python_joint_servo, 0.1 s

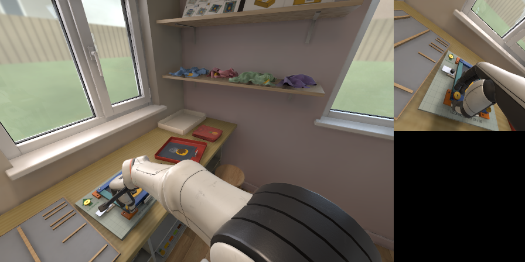R joints 1 -16 136 7 28 -28, 502 33 867, 0 -1 -100, 99 16 0, 32, tips 22 40 177, 33 93 178, 9 93 178, -14 57 94, -30 55 84. Torso joints 359. Base. Camera 7 95 1452, 64 -59 -49, -68 -73 0
arm.servo_j([0.021, -0.283, 2.379, 0.119, 0.483, -0.493])
arm.gripper.move(0.032)
arm.move_thumb(0.022, 0.040, 0.177)
arm.move_index(0.033, 0.093, 0.178)
arm.move_middle(0.009, 0.093, 0.178)
arm.move_ring(-0.014, 0.057, 0.094)
arm.move_little(-0.030, 0.055, 0.084)
torso.move(0.359)
base.move(0.000, 0.000, 0.000)

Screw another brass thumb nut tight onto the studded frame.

arm.servo_j([0.083, -0.259, 2.359, 0.352, 0.554, -0.887])
arm.move_thumb(0.021, 0.039, 0.177)
arm.move_index(0.034, 0.093, 0.178)
arm.move_ring(-0.014, 0.057, 0.093)
